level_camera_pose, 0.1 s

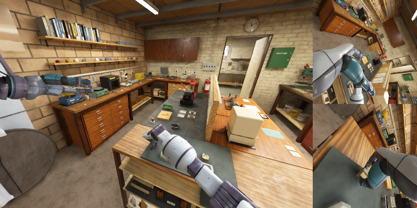R -27 649 727, 29 88 38, -78 -1 62, 22, tips 21 28 153, 22 87 154, 9 54 82. L -273 108 441, 88 14 45, 47 -35 -81, 119, tips 21 14 152, 30 -130 154, 6 -130 154. Camera 699, 0 39 92, 100 0 0
R493662432529588538422499562022t500500500i500500500m500500500 L432527360588514545547465419119t500500500i500500500m500500500

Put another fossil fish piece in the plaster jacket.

R495655430527588539419499558007t501511498i502489498m500500497
